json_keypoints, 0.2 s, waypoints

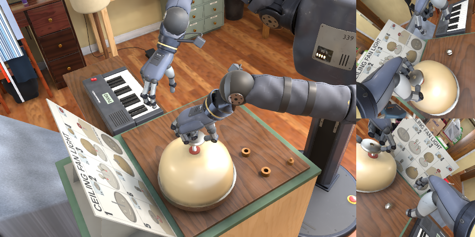R 540 -323 185, 0 0 -100, 100 0 0, 70, tips 15 4 124, 24 89 126, 6 89 125, -10 40 66, -21 39 59. L 610 -131 176, -1 0 -100, -45 89 1, 28, tips 16 -18 107, 16 -77 108, 6 -45 63, -10 -42 56, -22 -42 51. Camera 1018 266 778, -49 -55 -67, -68 73 -9
{"right": {"points": [540.3, -323.9, 304.6, 495.3, -323.2, 184.7, 585.1, -323.5, 184.6], "thumb": [15.3, 4.4, 124.3], "index": [23.7, 89.2, 125.7], "middle": [6.3, 89.2, 125.1], "ring": [-9.8, 40.4, 66.2], "little": [-20.8, 39.5, 59.2]}, "left": {"points": [611.1, -131.4, 296.0, 598.6, -109.8, 176.2, 620.4, -152.6, 175.8], "thumb": [16.3, -18.0, 107.3], "index": [15.9, -77.0, 108.1], "middle": [6.5, -44.9, 62.7], "ring": [-9.9, -42.3, 56.2], "little": [-21.7, -41.6, 51.4]}}

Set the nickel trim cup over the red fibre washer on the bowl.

{"right": {"points": [540.2, -323.4, 304.8, 494.9, -322.7, 184.9, 585.3, -322.9, 184.8], "thumb": [15.4, 4.1, 124.3], "index": [23.7, 88.6, 125.7], "middle": [6.0, 89.6, 125.0], "ring": [-9.8, 40.5, 66.4], "little": [-21.4, 39.5, 59.2]}, "left": {"points": [615.4, -131.9, 289.8, 607.3, -117.3, 169.8, 622.4, -146.5, 169.8], "thumb": [16.1, -27.8, 104.0], "index": [17.4, -65.2, 104.5], "middle": [6.5, -44.9, 62.6], "ring": [-10.0, -42.5, 55.9], "little": [-21.4, -41.6, 51.3]}}
